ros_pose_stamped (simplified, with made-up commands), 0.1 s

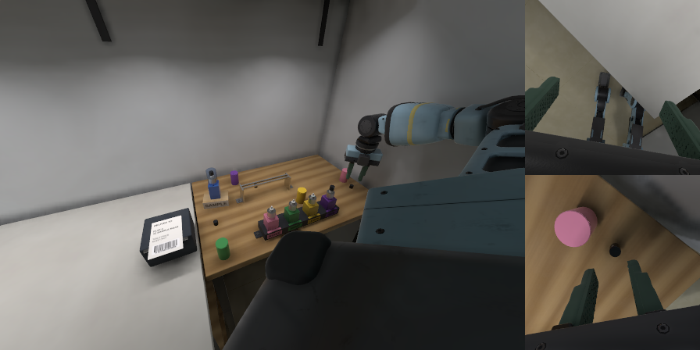R 184 -751 62, 1 -1 -100, -97 -24 -1, 34. L 442 134 272, 0 0 -100, 0 -100 0, 110. Head -57 34. Camera 183 -74 461, 45 -69 -57, -84 -54 0
right_pose: {position: {x: 0.1842, y: -0.7511, z: 0.0623}, orientation: {x: 0.786, y: -0.618, z: 0.010, w: 0.002}}
right_gripper: {position: 0.0337}
left_pose: {position: {x: 0.4421, y: 0.1337, z: 0.2722}, orientation: {x: 1.000, y: 0.001, z: 0.000, w: 0.001}}
left_gripper: {position: 0.1100}
head: {pan: -1.000, tilt: 0.601}

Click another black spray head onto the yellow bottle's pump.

right_pose: {position: {x: 0.1821, y: -0.7609, z: 0.0483}, orientation: {x: 0.773, y: -0.635, z: 0.006, w: 0.000}}
left_pose: {position: {x: 0.4422, y: 0.1337, z: 0.2722}, orientation: {x: 1.000, y: 0.002, z: 0.000, w: 0.000}}
head: {pan: -0.999, tilt: 0.601}
